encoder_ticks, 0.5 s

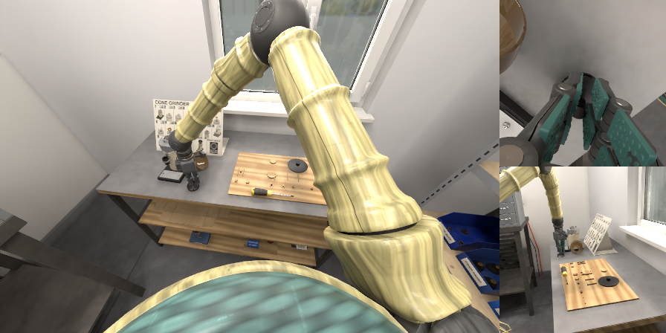R joints 123 -1 37 96 -47 -42 146, 712 105 54, 1 1 -100, -100 -8 -1, 13. Torso joints 613. Camera 129 -21 665, 69 -18 -70, -26 -97 0
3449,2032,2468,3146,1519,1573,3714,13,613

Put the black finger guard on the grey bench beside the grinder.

3449,2032,2468,3145,1520,1574,3713,28,613
